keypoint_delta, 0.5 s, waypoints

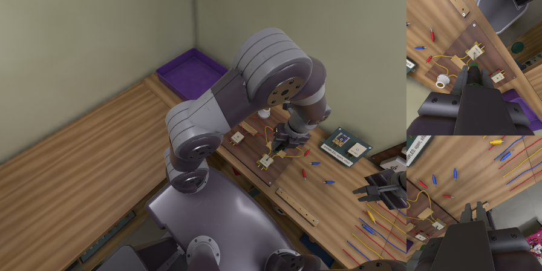R 523 577 93, 0 100 0, 31 0 -95, 14. L 289 578 270, 1 100 0, -99 1 15, 31. Base. Camera 749, 0 88 48, 100 0 0

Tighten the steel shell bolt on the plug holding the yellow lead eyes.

R499499500502500501502500501 L502502498524499527475500478 B500500500
